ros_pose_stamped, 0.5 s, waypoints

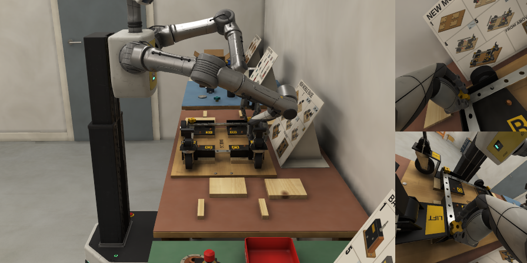R 582 -340 899, 0 0 -100, -82 57 0, 17, tips 15 29 134, 28 66 136, 6 59 133, -11 46 60. L 582 9 899, 0 0 -100, -100 -10 0, 15, tips 15 -31 135, 27 -58 135, 5 -68 136, -11 -46 60. Base. Camera 398 -1955 1508, -3 94 -33, 100 3 -2
right_pose: {position: {x: 0.5819, y: -0.3399, z: 0.8986}, orientation: {x: -0.465, y: 0.885, z: 0.001, w: 0.002}}
right_gripper: {position: 0.0167}
right_thumb: {thumb_x: 0.0150, thumb_y: 0.0291, thumb_z: 0.1344}
right_index: {index_x: 0.0276, index_y: 0.0656, index_z: 0.1359}
right_middle: {middle_x: 0.0056, middle_y: 0.0586, middle_z: 0.1326}
right_ring: {ring_x: -0.0111, ring_y: 0.0465, ring_z: 0.0601}
left_pose: {position: {x: 0.5821, y: 0.0092, z: 0.8991}, orientation: {x: 0.741, y: -0.672, z: 0.002, w: 0.000}}
left_gripper: {position: 0.0151}
left_thumb: {thumb_x: 0.0153, thumb_y: -0.0314, thumb_z: 0.1350}
left_index: {index_x: 0.0268, index_y: -0.0576, index_z: 0.1346}
left_middle: {middle_x: 0.0050, middle_y: -0.0677, middle_z: 0.1355}
left_ring: {ring_x: -0.0107, ring_y: -0.0463, ring_z: 0.0601}
base: {forward: 0.0000, left: 0.0000, turn_left: 0.000}

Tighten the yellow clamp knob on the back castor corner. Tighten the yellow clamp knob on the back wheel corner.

right_pose: {position: {x: 0.5791, y: -0.3435, z: 0.8971}, orientation: {x: -0.462, y: 0.887, z: -0.001, w: -0.001}}
right_gripper: {position: 0.0460}
right_thumb: {thumb_x: 0.0131, thumb_y: 0.0162, thumb_z: 0.1331}
right_index: {index_x: 0.0273, index_y: 0.0836, index_z: 0.1343}
right_middle: {middle_x: 0.0072, middle_y: 0.0826, middle_z: 0.1351}
right_ring: {ring_x: -0.0111, ring_y: 0.0455, ring_z: 0.0661}
left_pose: {position: {x: 0.5839, y: 0.0156, z: 0.8978}, orientation: {x: 0.740, y: -0.672, z: 0.000, w: -0.002}}
left_gripper: {position: 0.0392}
left_thumb: {thumb_x: 0.0138, thumb_y: -0.0211, thumb_z: 0.1336}
left_index: {index_x: 0.0267, index_y: -0.0779, index_z: 0.1343}
left_middle: {middle_x: 0.0070, middle_y: -0.0827, middle_z: 0.1353}
left_ring: {ring_x: -0.0107, ring_y: -0.0437, ring_z: 0.0668}
